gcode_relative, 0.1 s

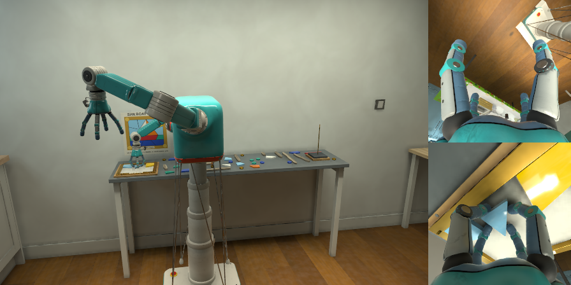R 404 -528 20, 2 -3 -100, -14 99 -3, 42, tips 0 -29 123, 26 0 123, 0 27 122, -29 0 122. L 389 428 485, 0 0 -100, 0 -100 0, 126, tips 0 73 123, 73 0 123, 0 -73 123, -73 0 123. Base. Camera 98 1600 738, -12 -96 -26, -99 13 -2

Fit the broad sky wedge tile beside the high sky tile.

T1 G91 G1 X-0.1 Y0.2 Z1.6 A-2.2 B-2.9 C0.4 S42.0
